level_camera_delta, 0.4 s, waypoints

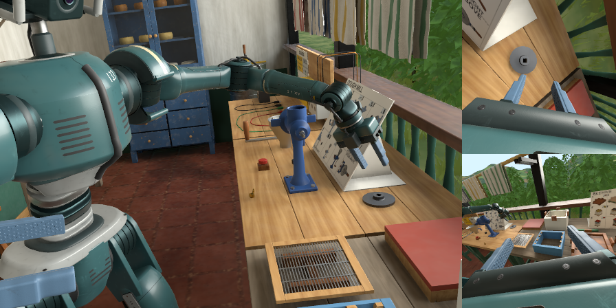R -195 203 356, 89 14 42, 43 -1 -90, 110. L 333 424 1040, 45 89 0, 66 -33 -68, 52. Base. Camera 560, -4 33 94, 99 11 0

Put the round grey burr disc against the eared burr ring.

R500500500 L520578532541475514500 B500500500
